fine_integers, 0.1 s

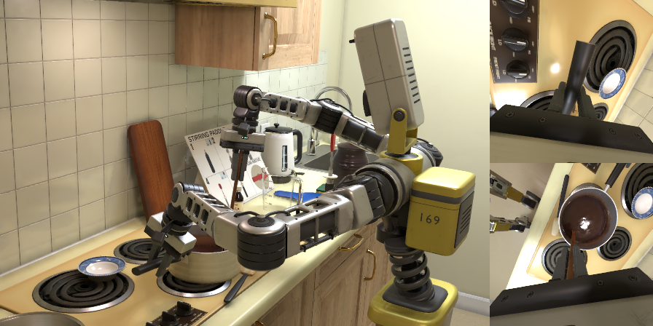R 434 117 259, 3 14 -99, 70 70 12, 9. L 465 402 93, 41 4 -91, 91 2 41, 23. Base. Camera -375 1341 673, 52 -81 -25, -83 -55 4
43391,11697,25932,-11835,-28693,-2171,869,46536,40226,9250,19723,20259,4709,2291,0,0,0

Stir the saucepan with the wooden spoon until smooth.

43219,11704,24967,-11836,-28615,-2096,0,46566,40222,9235,19663,20297,4706,1730,-8,2,0
